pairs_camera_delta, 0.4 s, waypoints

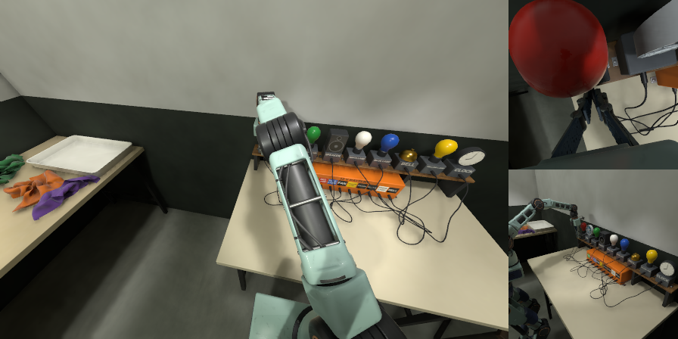R 55 -93 873, 4 60 80, 98 13 -15, 10. Base. Camera 1512, 0 -73 -68

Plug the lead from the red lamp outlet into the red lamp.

position x=+2 y=-11 z=+9 rotation rx=+1.5 ry=+0.3 rz=-0.3 grip=-10 | base forward=+0 left=+0 turn_left=+0.0
